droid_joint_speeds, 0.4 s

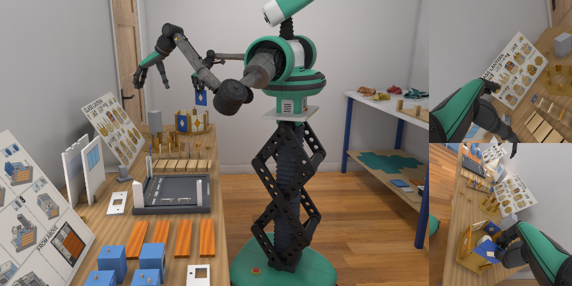R joints 84 48 -80 74 119 -69 -62, 551 -181 216, 4 7 -100, 15 99 7, 0, tips 15 38 123, 24 52 125, 5 52 125, -10 39 58, -22 42 51. L joints 5 67 32 117 67 -98 19, 399 448 336, -1 0 -100, -99 -14 1, 96, tips 15 12 123, 21 -106 124, 4 -106 125, -13 -107 122, -28 -104 102. Torso joints 372. Base. Camera -431 1528 513, 45 -85 -30, -89 -46 -2

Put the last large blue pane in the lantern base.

[-0.02, -0.03, 0.00, -0.04, -0.01, 0.01, -0.02, 1.00, 0.000, 0.000, 0.000, 0.000, 0.000, 0.000, 0.000, 0.000, 0.000, 0.000, 0.000, 0.000, 0.000, 0.000, 0.000, 0.00, 0.01, -0.01, -0.02, 0.00, 0.01, -0.01, 0.00, 0.000, 0.000, 0.000, 0.000, 0.000, 0.000, 0.000, 0.000, 0.000, 0.000, 0.000, 0.000, 0.000, 0.000, 0.000, 0.000, 0.000, 0.000, 0.000]
